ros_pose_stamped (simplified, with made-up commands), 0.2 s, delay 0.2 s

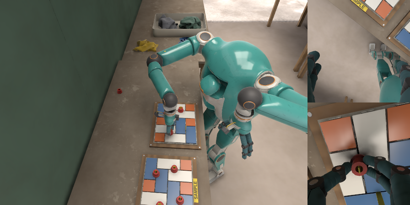R 430 38 55, 1 1 -100, -65 -76 -2, 20, tips 0 -20 146, 12 15 147, -12 19 147. L 322 346 284, 0 0 -100, 0 -100 0, 126, tips 0 75 145, 12 -74 147, -12 -74 147. Base. Camera 782 627 995, -29 -63 -72, -89 46 -5
right_pose: {position: {x: 0.4297, y: 0.0379, z: 0.0551}, orientation: {x: -0.938, y: 0.346, z: -0.004, w: 0.009}}
right_gripper: {position: 0.0198}
right_thumb: {thumb_x: 0.0000, thumb_y: -0.0197, thumb_z: 0.1460}
right_index: {index_x: 0.0115, index_y: 0.0154, index_z: 0.1469}
right_middle: {middle_x: -0.0115, middle_y: 0.0190, middle_z: 0.1474}
left_pose: {position: {x: 0.3217, y: 0.3460, z: 0.2844}, orientation: {x: -1.000, y: 0.000, z: 0.001, w: 0.001}}
left_gripper: {position: 0.1261}
left_thumb: {thumb_x: 0.0000, thumb_y: 0.0751, thumb_z: 0.1454}
left_index: {index_x: 0.0115, index_y: -0.0740, index_z: 0.1466}
left_middle: {middle_x: -0.0115, middle_y: -0.0740, middle_z: 0.1466}
base: {forward: 0.0000, left: 0.0000, turn_left: 0.000}

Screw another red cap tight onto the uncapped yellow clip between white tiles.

right_pose: {position: {x: 0.4301, y: 0.0360, z: 0.0549}, orientation: {x: -0.795, y: 0.607, z: -0.002, w: 0.008}}
right_gripper: {position: 0.0011}
right_thumb: {thumb_x: 0.0000, thumb_y: -0.0033, thumb_z: 0.1398}
right_index: {index_x: 0.0115, index_y: 0.0064, index_z: 0.1429}
right_middle: {middle_x: -0.0115, middle_y: 0.0055, middle_z: 0.1427}
left_pose: {position: {x: 0.3218, y: 0.3460, z: 0.2844}, orientation: {x: -1.000, y: 0.001, z: 0.001, w: 0.001}}
base: {forward: 0.0000, left: -0.0001, turn_left: 0.000}
